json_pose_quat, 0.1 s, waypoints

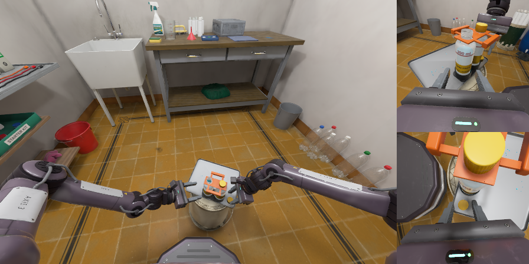R 388 -166 450, 0 41 -91, 100 1 0, 42. L 410 10 478, 33 -86 -39, -93 -36 -1, 61. Base. Camera 136 0 1150, 72 0 -69, 0 -100 0
{"right": {"position": [0.388, -0.166, 0.450], "rotation": [0.147, -0.687, -0.696, -0.146], "gripper": 0.042}, "left": {"position": [0.410, 0.010, 0.478], "rotation": [0.308, 0.686, -0.476, 0.456], "gripper": 0.061}, "base": [0.000, 0.000, 0.000]}

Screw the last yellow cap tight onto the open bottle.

{"right": {"position": [0.388, -0.167, 0.451], "rotation": [0.147, -0.688, -0.696, -0.146]}, "left": {"position": [0.411, 0.006, 0.470], "rotation": [0.308, 0.687, -0.476, 0.455]}}
